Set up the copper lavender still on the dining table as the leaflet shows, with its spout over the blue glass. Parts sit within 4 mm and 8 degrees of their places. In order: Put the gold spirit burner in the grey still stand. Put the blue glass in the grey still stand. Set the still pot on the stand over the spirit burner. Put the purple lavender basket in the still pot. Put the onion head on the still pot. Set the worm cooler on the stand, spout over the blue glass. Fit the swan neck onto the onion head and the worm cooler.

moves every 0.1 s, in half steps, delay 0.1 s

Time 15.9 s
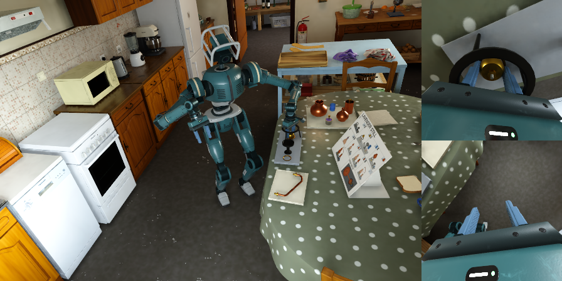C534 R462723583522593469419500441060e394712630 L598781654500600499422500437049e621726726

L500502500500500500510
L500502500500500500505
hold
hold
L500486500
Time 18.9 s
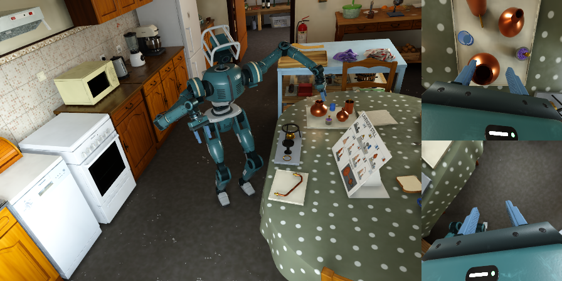C534 R462723583522593470419500441060e394712630 L674750716526596489460500408066e611669772

L577536560497486490500
L570550557497486490500
L556558547498488492500
L535558528498490494500
L516546512498492494500
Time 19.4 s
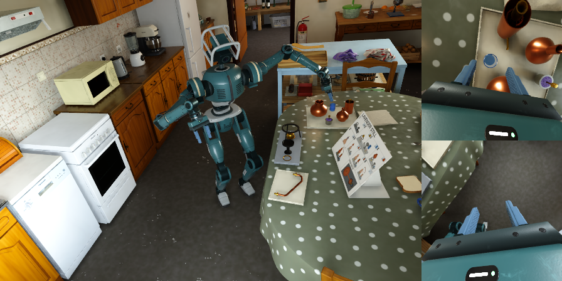C534 R462723583522593469419500441060e394712630 L692762731534593490471500404066e614675769

L505522505
hold
hold
hold
hold
L504526491
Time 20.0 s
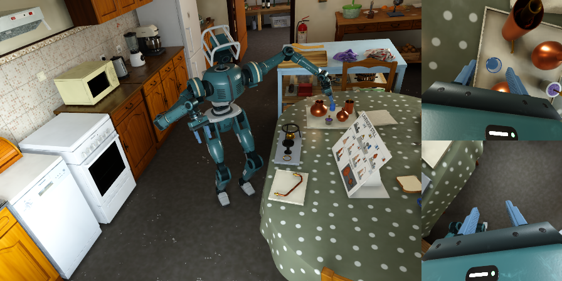C534 R462723583522593469419500441060e394712630 L693767731537593490474500404066e616678768

L508552483
L507562488
L503550497500502500500
L500528500
hold
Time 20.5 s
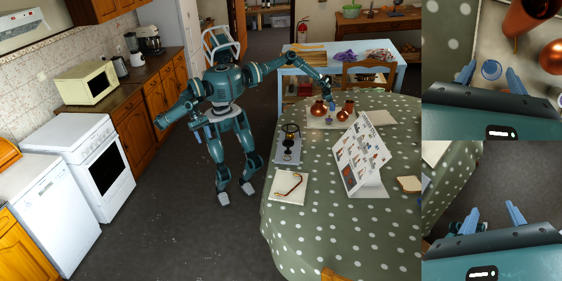C534 R462723583522593469419500441060e394712630 L694779729536593490473500404066e619684763

hold
L498498501500500500497
hold
L500500500500500500497
L500500500500500500497
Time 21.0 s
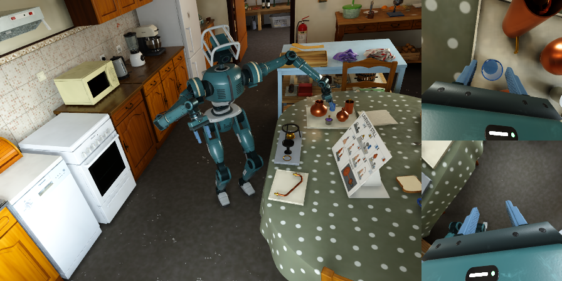C534 R462723583522593469419500441060e394712630 L694779729536593490473500404062e620684763

L500500500500500500497
L500500500500500500497
L500500500500500500497
L500500500500500500497
L500500500500500500497
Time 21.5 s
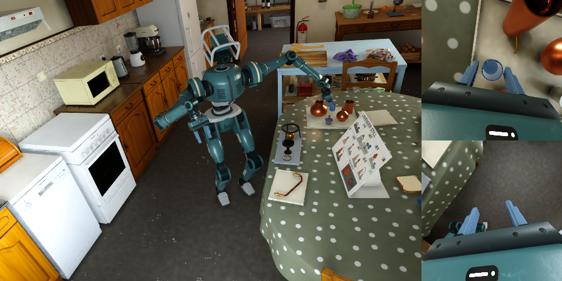C534 R462723583522593469419500441060e394712630 L694779729536593490473500404054e620685763

L500500500500500500497
L500500500500500500497
L500500500500500500497
L500500500500500500497
L500500500500500500497
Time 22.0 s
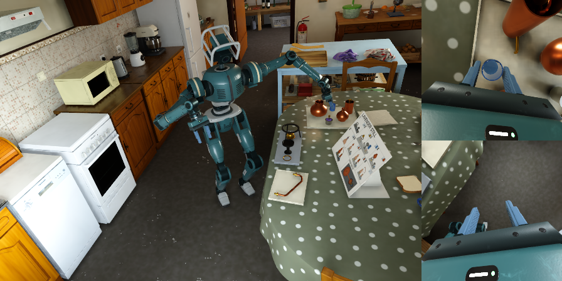C534 R462723583522593469419500441060e394712630 L694779729536593490473500404047e620685763

L500500500500500500497
L500500500500500500497
L500500500500500500497
L500500500500500500497
L500500500500500500497
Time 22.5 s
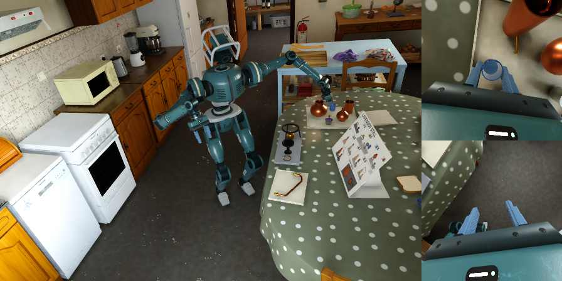C534 R462723583522593469419500441060e394712630 L694779729536593490473500404040e620685763

L500500500500500500497
hold
L500500500500500500497
L500500500500500500497
L500500500500500500497
L500500500500500500497
hold
L500500500500500500497
L500496500
L500476500
L499448498500504500500e487480520
L493422490500512500500e479472531
L483408478500520500500
L471406464500524500500
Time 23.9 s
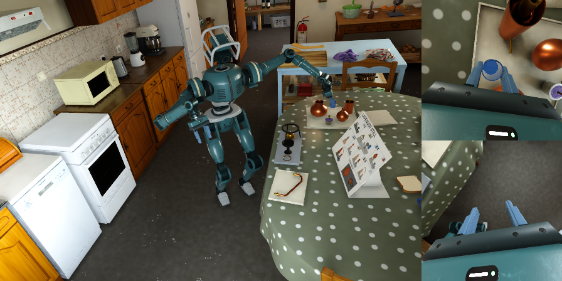C534 R462723583522593469419500441060e394712630 L693769728536593489469500405039e617681767

L461412451501526502500
L452420439501526502500
L446428432500524500500
L442438427500524500500
L439446423498526501500
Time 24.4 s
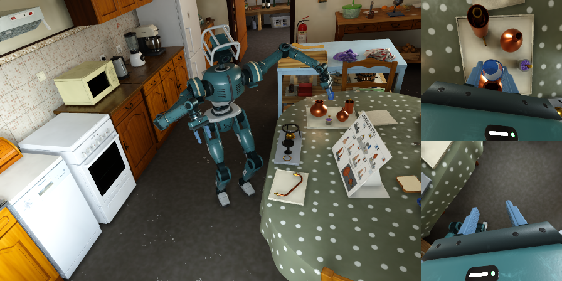C534 R462723583522593469419500441060e394712630 L683746715532593481448501415039e611672772

L437452422498526501500e501500498
L436456418500526500500e507512496
L433462417501526502500e515516486
L433466417501526502500
L431470415498526501500
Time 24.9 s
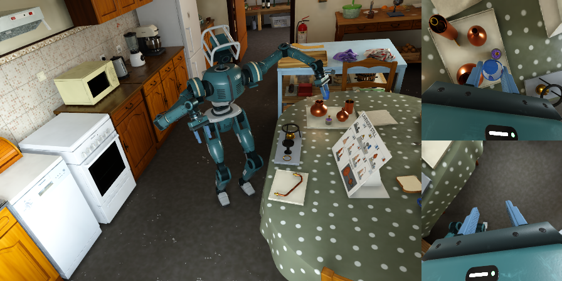C534 R462723583522593469419500441060e394712630 L666733693527593474429501429039e612672771

R500500500 L430472413498524501500
L430476413500524500500
L430482413500526500500
L428484414500526500500
L428486412500526500500e539604410
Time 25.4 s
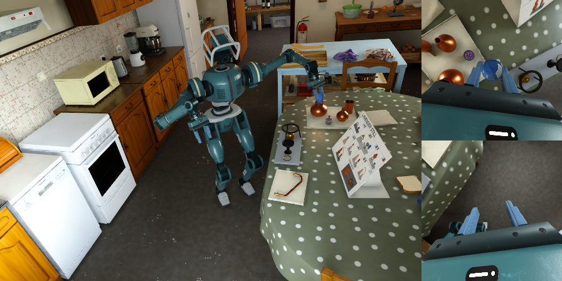C534 R462723583522593469419500441060e394712630 L647726670520593469415501448039e620683761

L428490412498526501500e527600395
L427492410498526501500e515582390
L428498412500526500500
L428500412500526500500
L426506413500526500500
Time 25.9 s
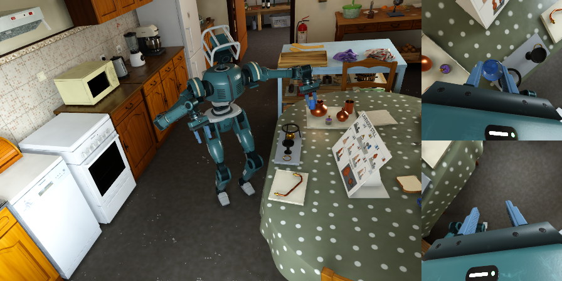C534 R462723583522593469419500441060e394712630 L628724647512593464405501470039e627706733

L427508415500524500500
L428512414500524500500
L429518416500526500500
L429524416498526501500
L431530417498526501500
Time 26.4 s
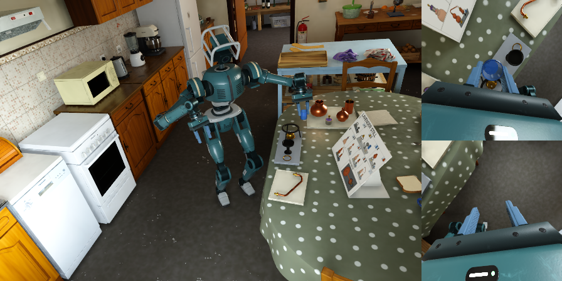C534 R462723583522593469419500441060e394712630 L609727623503593463400501493039e622714707

L433538421500526500500
L433544423500526500500
L438556428498524501500
L444568434498524501500
L454582446498524501500
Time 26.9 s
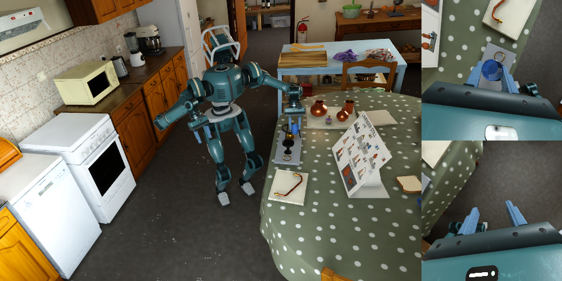C534 R462723583522593469419500441060e394712630 L591738602494593464401500517039e612717688

L464592458498520501500
L478598473500512500500
L490598486500504500500
L497584497
L501562502
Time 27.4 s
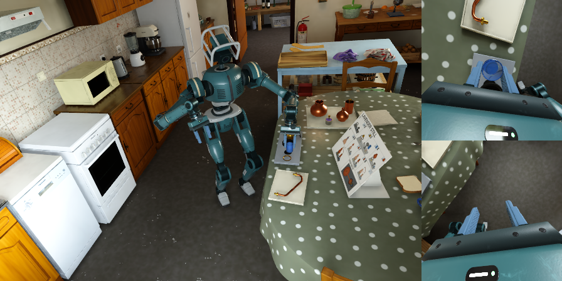C534 R462723583522593469419500441060e394712630 L582762592489593465405500531039e604726683

L502532501
L500512500
L500500500
hold
hold
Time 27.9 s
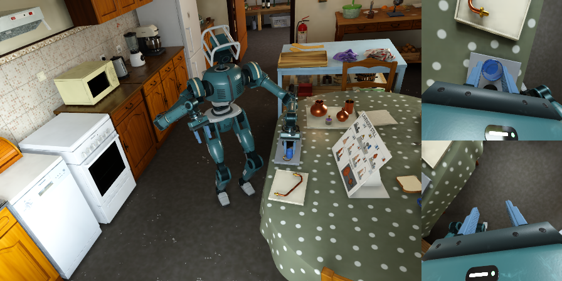C534 R462723583522593470419500441060e394712630 L582770592489593464405500530039e603729685

hold
L494504510
L489512520
L488520524
L489524520
L492524510
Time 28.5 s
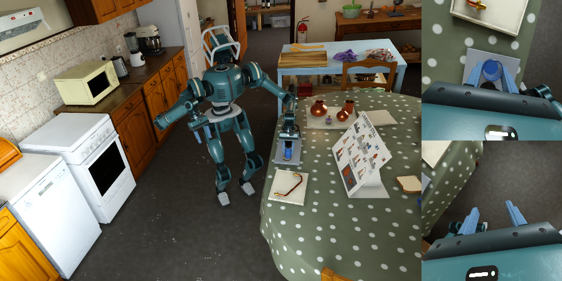C534 R462723583522593469419500441060e394712630 L581773595489593464405500530039e604731687

L499522502
L500512500
hold
hold
hold
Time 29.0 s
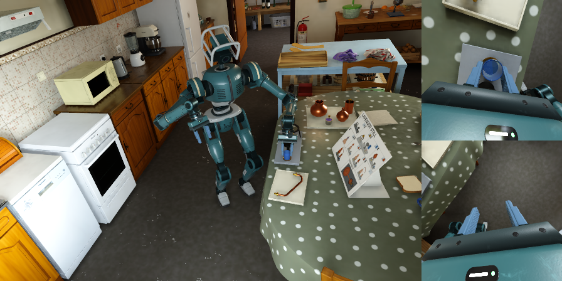C534 R462723583522593469419500441060e394712630 L580777597489593464405500530039e604733689

hold
L500502500500500500517
hold
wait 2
L500494500
L500468500
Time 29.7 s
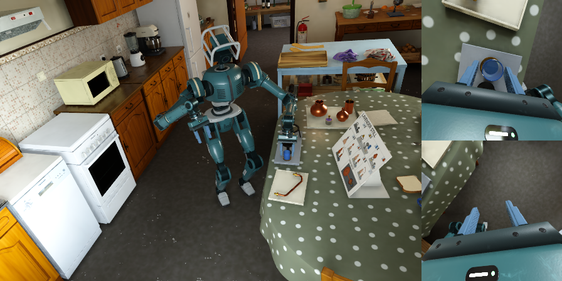C534 R462723583522593470419500441060e394712630 L580777597489593464405500530056e604733689

L502440501500496500528e507484496
L512416513500486500500e515480502
L523410531500476500500
L537418550500472500500
L547434566502470499500
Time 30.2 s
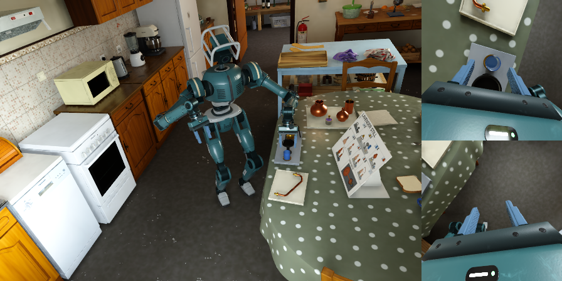C534 R462723583522593470419500441060e394712630 L582761600492593463402500521078e607728690

L555450578502470501500
L559462585502470501500
L560472589502470501500
L561478591502470501500
L562484591502470501500
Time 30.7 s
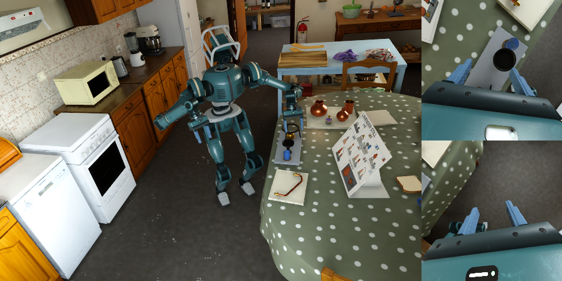C534 R462723583522593470419500441060e394712630 L596747621503593463400500493084e619723707

L563490593502470499500
L562492591502470499500
L562494591502470501500
L563498593502470501500
L564500594502470501500
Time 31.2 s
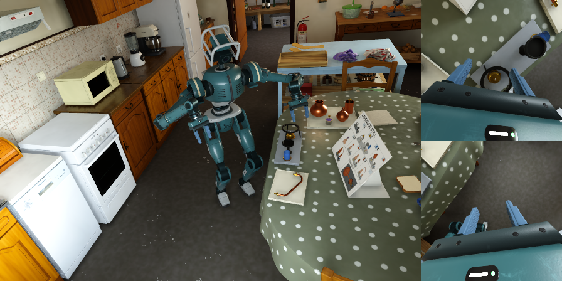C534 R462723583522593470419500441060e394712630 L613744645512593466406500466084e625713734

L564500594502470501500
L563502593502470501500
L563502593502470499500
L564504594502470499500
L564506594501470502500
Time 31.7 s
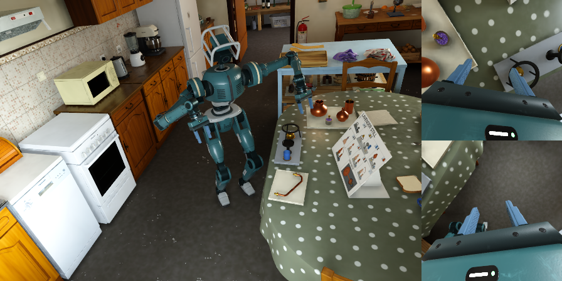C534 R462723583522593470419500441060e394712630 L630744670520594472419500441084e620680760

L564508594501470502500
L564510594502470499500
L561510593502470499500
L561512593502470501500
L561516593501470502500
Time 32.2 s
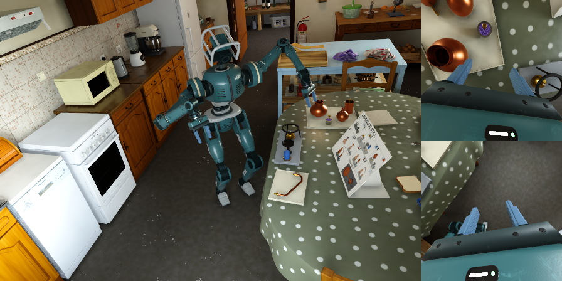C534 R462723583522593470419500441060e394712630 L646747696526594479438500421084e608661770

L561518591500470500500
L558520590502472499500
L548522576502476501500
L537524558502480501500
L521516531502488499500
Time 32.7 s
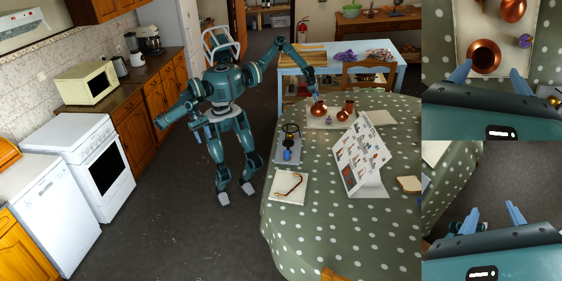C534 R462723583522593470419500441060e394712630 L661752719529595487461499408084e603659774

hold
hold
hold
hold
L506520490e513518496
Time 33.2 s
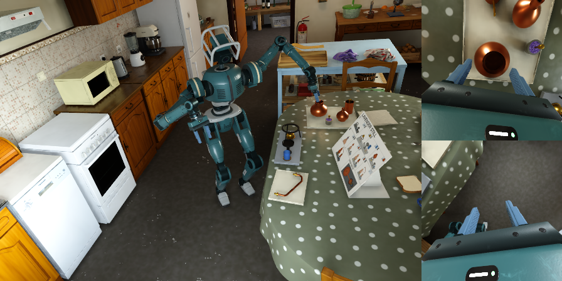C534 R462723583522593470419500441060e394712630 L664754723530595489466500406084e604659774

L512540484
L511550487498500499500
L505542496
L500524500500500500500
hold
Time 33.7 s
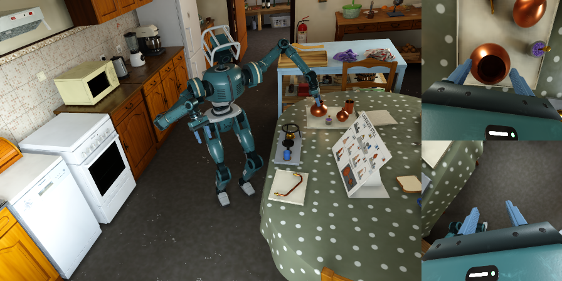C534 R462723583522593470419500441060e394712630 L666763721531595488466499406084e609664771

hold
L500498500500500500460
L500500500500500500460
L500500500500500500460
L500500500500500500460
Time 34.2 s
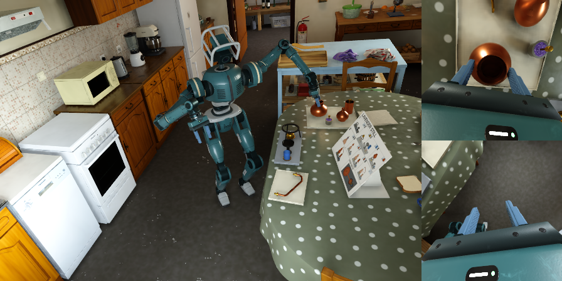C534 R462723583522593469419500441060e394712630 L666764721530595489466500406069e609665771

L500500500500500500460
L499500498500500500490
L499500498500500500490
L500500500500500500490
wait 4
L500478500
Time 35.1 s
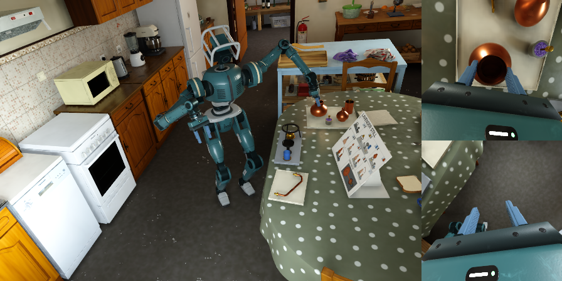C534 R462723583522593469419500441060e394712630 L666764721530595489466500406059e609665771

L499452498500502500500
L495424489499508498500
L485408477499512498500
L474410459498514499500
L464422444498514501500
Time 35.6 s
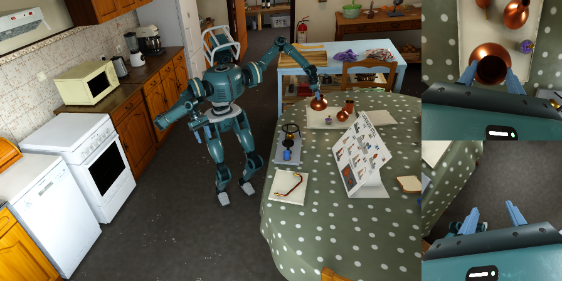C534 R462723583522593469419500441060e394712630 L664747718530595487460500408059e604660774

L456436431500516500500
L450448425500516500500e508498490
L447460419500516500500e517506485
L445468415499516498500
L443476414498514499500
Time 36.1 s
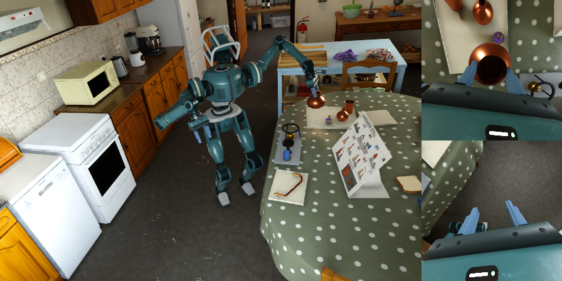C534 R462723583522593469419500441060e394712630 L651733698527595484447501415059e604657772

L442480412498514501500
L442484412498516501500
L443488414500516500500
L447490421500514500500
L453492428498512501500
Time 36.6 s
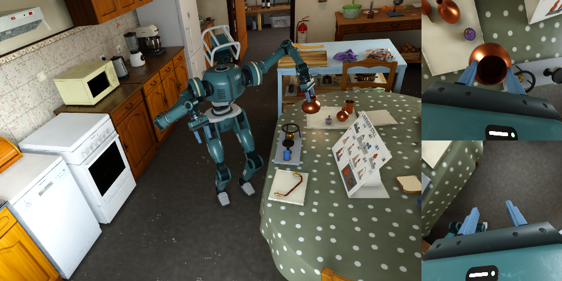C534 R462723583522593469419500441060e394712630 L636729675525595481436501423059e614664762

L459494433498512499500e524506444
L456496431498512499500e506460432
L452496424498514501500e495438421
L446498417498516501500
L443500414498516501500
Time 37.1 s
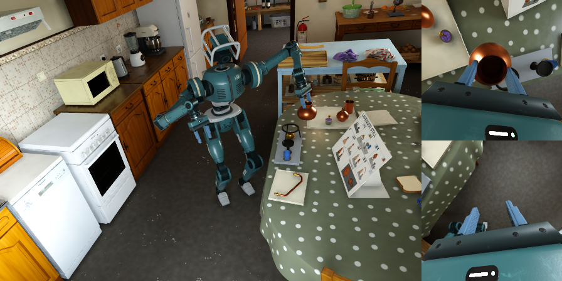C534 R462723583522593469419500441060e394712630 L624730657522595478428500430059e620662744

L443502414498516501500
L446506417498514499500
L454508432
L466508451
L482504474498502501500
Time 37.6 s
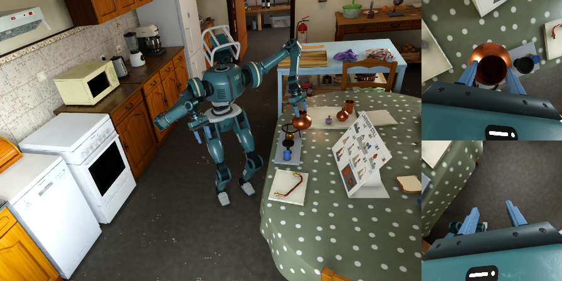C534 R462723583522593470419500441060e394712630 L610733636520595475422500438059e615651719

hold
hold
hold
L499496498
hold
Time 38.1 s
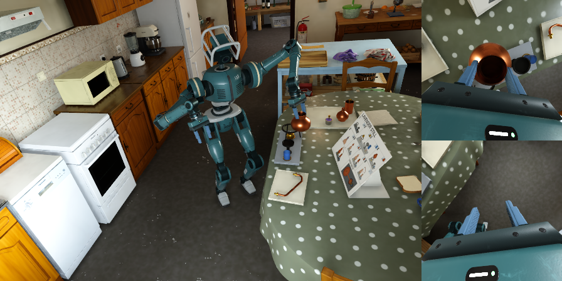C534 R462723583522593470419500441060e394712630 L609733634520595474421500439059e614651715

L500496500 B498501498
B493505492
B484512483
B475520473
B468527465
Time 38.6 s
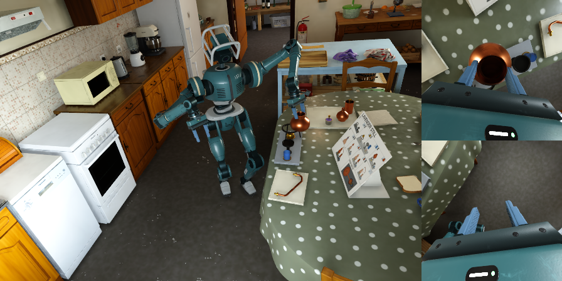C534 R458723589521593469417500444060e393712636 L608733635519595474419500441059e614651716

B462531459
B458534455
B457536452
B457537451
B459535453
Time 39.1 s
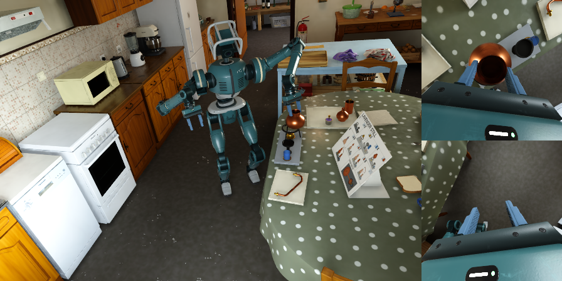C534 R447723623516593466409500458060e390712678 L602733644514595471411500455059e621651722

B462531458
B467526464
B474521471
B482515480
B491507490
